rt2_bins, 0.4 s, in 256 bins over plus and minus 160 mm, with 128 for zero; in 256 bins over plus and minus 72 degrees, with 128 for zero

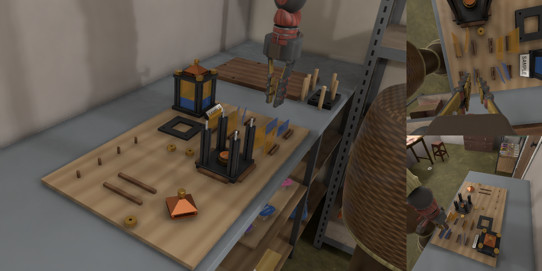R 454 9 128, -1 1 -100, 100 7 -1, 17. Camera -21 871 546, 56 -66 -50, -74 -67 5

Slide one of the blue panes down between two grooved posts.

0 128 122 98 128 128 128 222
